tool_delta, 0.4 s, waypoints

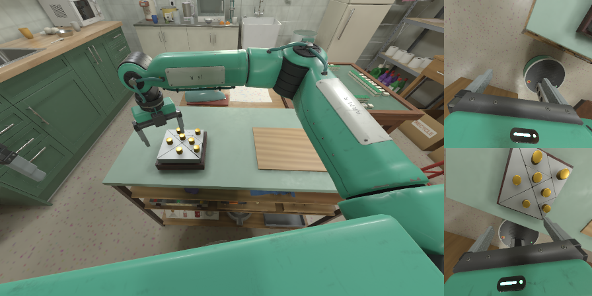R -194 358 360, 0 100 1, 86 0 52, 110. L -486 303 166, 0 100 0, 99 0 15, 110. Base. Camera 552, 0 76 65, 100 0 0

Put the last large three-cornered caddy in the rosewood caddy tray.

R493499498500499500500 L500500500500500500500 B500500500
